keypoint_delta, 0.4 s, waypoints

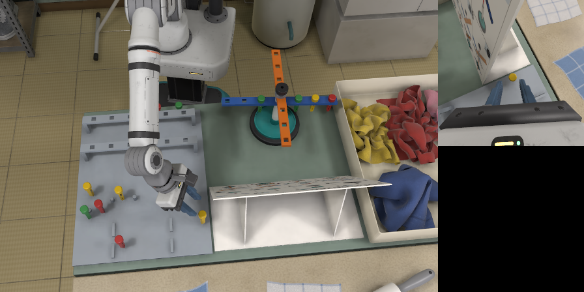R -57 1090 454, 48 87 -12, -24 0 -97, 37. Camera 1208, 1 87 50, 100 -1 0

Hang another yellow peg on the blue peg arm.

R518536490503498498503498499
